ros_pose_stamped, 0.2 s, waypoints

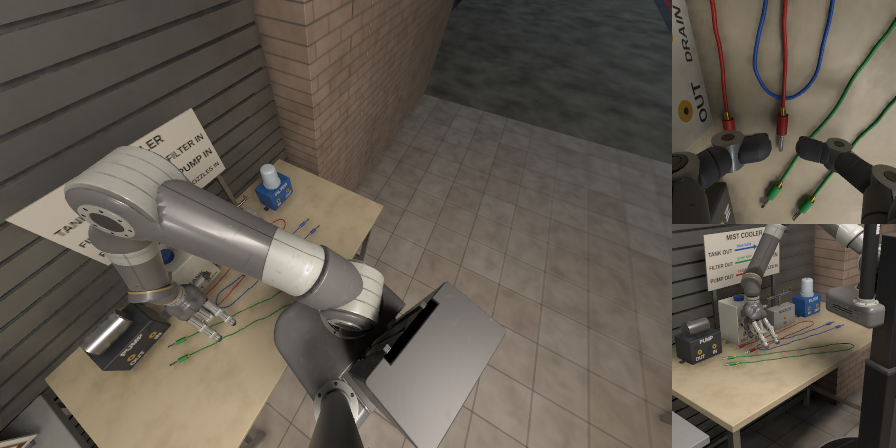R 445 336 67, 0 0 -100, -98 -19 0, 21, tips 0 -24 158, 30 125 157, 0 21 160, -30 123 158. Base. Camera -10 109 917, 39 -37 -84, -68 -73 0
pose: {position: {x: 0.4445, y: 0.3365, z: 0.0666}, orientation: {x: -0.771, y: 0.637, z: -0.002, w: 0.000}}
gripper: {position: 0.0212}
thumb: {thumb_x: 0.0000, thumb_y: -0.0236, thumb_z: 0.1582}
index: {index_x: 0.0303, index_y: 0.1246, index_z: 0.1569}
middle: {middle_x: 0.0000, middle_y: 0.0209, middle_z: 0.1600}
ring: {ring_x: -0.0303, ring_y: 0.1233, ring_z: 0.1583}
base: {forward: 0.0000, left: 0.0000, turn_left: 0.000}

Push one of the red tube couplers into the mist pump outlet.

pose: {position: {x: 0.4462, y: 0.3269, z: 0.0334}, orientation: {x: -0.770, y: 0.638, z: -0.002, w: 0.001}}
gripper: {position: 0.0211}
thumb: {thumb_x: 0.0000, thumb_y: -0.0235, thumb_z: 0.1582}
index: {index_x: 0.0303, index_y: 0.1244, index_z: 0.1569}
middle: {middle_x: 0.0000, middle_y: 0.0212, middle_z: 0.1602}
ring: {ring_x: -0.0303, ring_y: 0.1247, ring_z: 0.1567}
base: {forward: 0.0004, left: 0.0000, turn_left: 0.000}
